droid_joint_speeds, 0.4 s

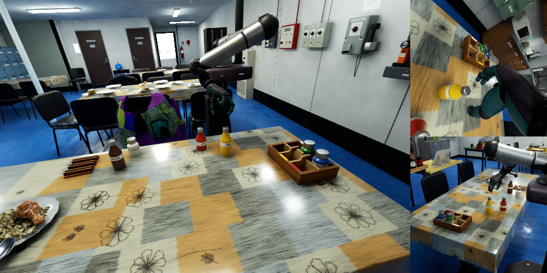R joints -18 77 -69 118 -67 -98 8, 440 -125 968, 28 -13 -95, 42 91 0, 60, tips 15 9 124, 24 84 126, 6 84 125, -10 40 66, -21 39 59. Torso joints 822. Base. Camera 1243 -358 1256, -88 16 -44, 21 98 -6

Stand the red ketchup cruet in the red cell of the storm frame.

[0.58, 0.09, 0.13, -0.07, -0.02, -0.01, -0.22, 0.37, 0.000, 0.000, 0.000, 0.000, 0.000, 0.000, 0.000, 0.000, 0.000, 0.000, 0.000, 0.000, 0.000, 0.000, 0.000, -0.002, 0.000, 0.000, 0.000]
